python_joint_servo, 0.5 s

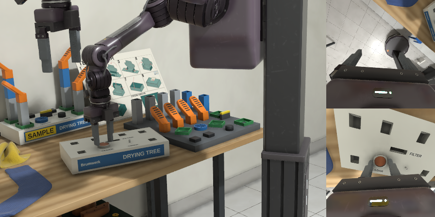R joints 79 16 -109 75 -66 -5 -2, 496 -64 84, 0 0 -100, -47 -88 0, 44. L joints 14 135 -5 126 -69 42 126, 335 388 432, 0 0 -100, 0 -100 0, 110. Torso joints 829. Base. Camera -279 1340 616, 36 -90 -26, -93 -36 -4
right.servo_j([1.380, 0.273, -1.908, 1.307, -1.149, -0.086, -0.037])
right.gripper.move(0.044)
left.servo_j([0.250, 2.364, -0.095, 2.202, -1.211, 0.727, 2.199])
left.gripper.move(0.110)
torso.move(0.829)
base.move(0.000, 0.000, 0.000)

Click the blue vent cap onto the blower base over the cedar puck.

right.servo_j([1.455, 0.555, -1.958, 1.648, -1.129, -0.137, -0.058])
right.gripper.move(0.063)
left.servo_j([0.252, 2.369, -0.091, 2.198, -1.215, 0.736, 2.195])
torso.move(0.826)
